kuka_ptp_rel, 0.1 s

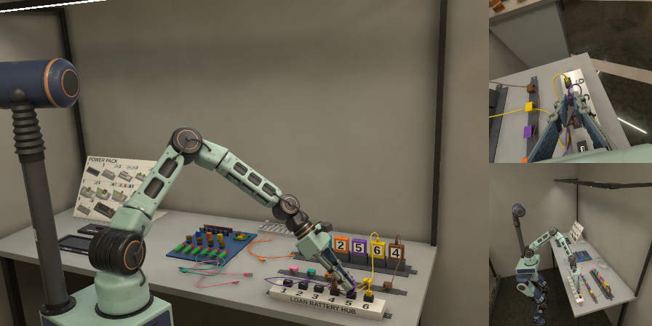R joints -12 51 -48 101 1 17 61, 537 -370 927, 15 -64 -76, -98 -21 -1, 14. Torso joints 359. Base. Camera -613 -987 1644, 74 63 -26, 64 -77 -6

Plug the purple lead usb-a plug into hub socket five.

PTP_REL {A1 1.89, A2 -0.99, A3 1.75, A4 -0.90, A5 0.17, A6 1.41, A7 -1.56}
